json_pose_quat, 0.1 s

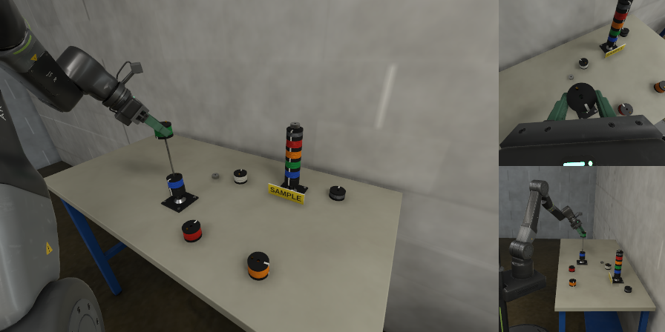R 614 -9 260, 28 -58 -77, -90 -44 0, 49. Camera -37 -194 481, 87 -8 -49, -11 -99 -4
{"arm": {"position": [0.614, -0.009, 0.260], "rotation": [0.181, 0.798, -0.496, 0.291], "gripper": 0.049}}

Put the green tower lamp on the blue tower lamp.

{"arm": {"position": [0.613, -0.010, 0.237], "rotation": [0.180, 0.798, -0.496, 0.291], "gripper": 0.039}}
